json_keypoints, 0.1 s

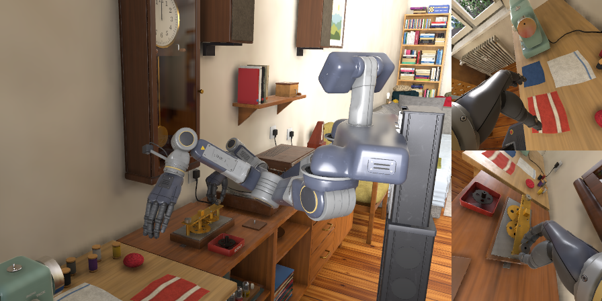R 578 -361 107, 0 0 -100, 44 90 0, 19, tips 15 30 124, 24 63 125, 6 64 125, -10 43 56, -22 42 51. L 533 210 248, 12 -11 -99, 3 -99 11, 96, tips 15 12 123, 21 -106 124, 4 -106 125, -13 -107 122, -28 -104 102. Base. Camera -1 1128 709, 34 -91 -24, -94 -35 2
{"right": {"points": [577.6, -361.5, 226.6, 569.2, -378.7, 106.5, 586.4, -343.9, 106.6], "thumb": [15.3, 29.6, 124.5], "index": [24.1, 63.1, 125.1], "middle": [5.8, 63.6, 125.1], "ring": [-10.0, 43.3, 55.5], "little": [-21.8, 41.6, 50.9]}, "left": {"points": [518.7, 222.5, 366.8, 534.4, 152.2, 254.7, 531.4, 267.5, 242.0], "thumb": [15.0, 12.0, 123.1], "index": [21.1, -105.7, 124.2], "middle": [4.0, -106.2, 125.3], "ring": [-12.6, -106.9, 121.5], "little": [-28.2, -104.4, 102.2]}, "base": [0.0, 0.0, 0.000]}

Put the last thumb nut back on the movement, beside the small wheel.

{"right": {"points": [576.9, -362.2, 222.5, 571.4, -372.4, 102.5, 582.5, -351.3, 102.5], "thumb": [16.8, 43.5, 120.9], "index": [23.0, 56.5, 123.2], "middle": [6.2, 57.2, 122.7], "ring": [-10.4, 43.0, 55.4], "little": [-21.4, 41.4, 51.2]}, "left": {"points": [518.7, 222.6, 366.8, 534.4, 152.2, 254.7, 531.3, 267.5, 242.0]}}
